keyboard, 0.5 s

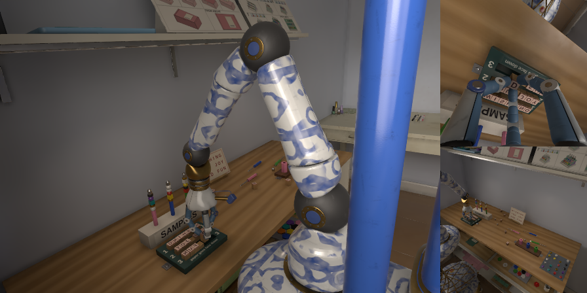R -91 491 672, -2 100 -2, -67 -3 -74, 15, tips 0 -14 145, 14 7 146, -15 7 145. Base. Camera 546, -3 32 95, 100 9 0

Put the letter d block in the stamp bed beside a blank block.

> a2 f9 s4 x14 middle 0 1 0
